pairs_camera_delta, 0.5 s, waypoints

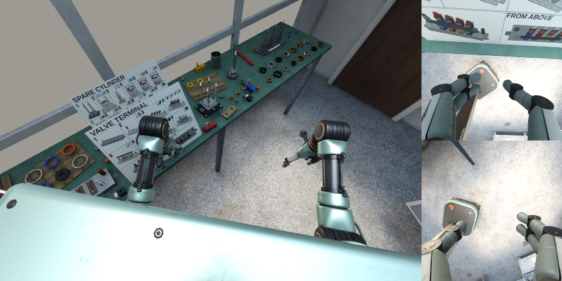R 365 93 717, 0 51 86, 98 -17 10, 88, tips 0 -53 146, 12 52 147, -12 52 147. L -171 79 721, 0 51 86, 75 -57 33, 38, tips 0 28 145, 12 -27 146, -12 -27 146. Base. Camera 788, 0 -51 -86

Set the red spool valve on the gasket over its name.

R: position x=+0 y=+1 z=-1 grip=+1 thumb thumb_x=+0 thumb_y=+0 thumb_z=+0 index index_x=+0 index_y=+0 index_z=+0 middle middle_x=+0 middle_y=+0 middle_z=+0 | L: position x=+0 y=+1 z=-1 rotation rx=+0.1 ry=+0.0 rz=+0.0 grip=+1 thumb thumb_x=+0 thumb_y=+0 thumb_z=+0 index index_x=+0 index_y=-1 index_z=+0 middle middle_x=+0 middle_y=+0 middle_z=+0 | base forward=+77 left=-100 turn_left=+0.1
